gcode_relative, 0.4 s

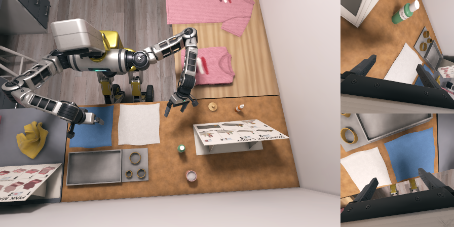R 403 -17 226, 0 0 -100, 0 -100 0, 110. L 320 416 157, 53 -28 -80, 38 -77 52, 110. Base. Camera 577 383 1123, -25 1 -97, -2 100 1

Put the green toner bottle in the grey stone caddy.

T2 G91 G1 X64.5 Y7.4 Z-4.3 A12.0 B2.7 C8.9 S101.0
